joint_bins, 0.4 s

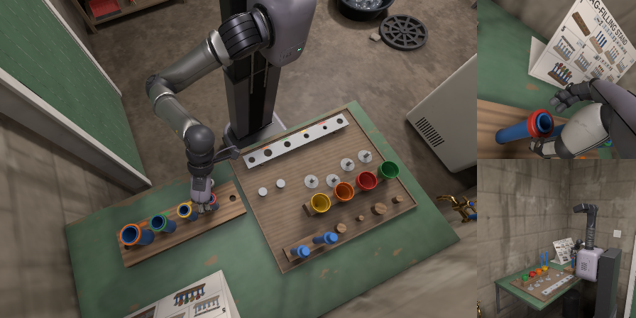R joints 148 117 49 121 -130 -86 45, 388 -446 178, 2 1 -100, 79 -62 1, 46, tips 12 10 105, 20 69 105, 6 68 105, -8 34 54. Torso joints 814. Base. Camera 570 -426 869, -33 15 -93, 49 87 -3

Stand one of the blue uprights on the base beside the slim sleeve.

125 61 110 114 161 150 161 147 128 128 128 128 128 128 128 128 128 128 128 128 127 128 128 128
